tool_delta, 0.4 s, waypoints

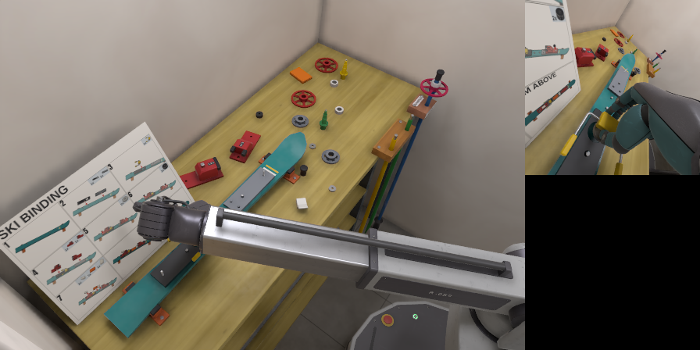R -159 927 546, -1 100 1, 63 0 78, 25, tips 16 24 122, 24 64 123, 6 64 123, -7 29 65, -17 31 57. Base. Camera 1019, 0 79 61, 100 0 0

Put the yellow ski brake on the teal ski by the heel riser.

R501500504499499500485t502515495i499492498m499492497r500500499l500500501 B500500500
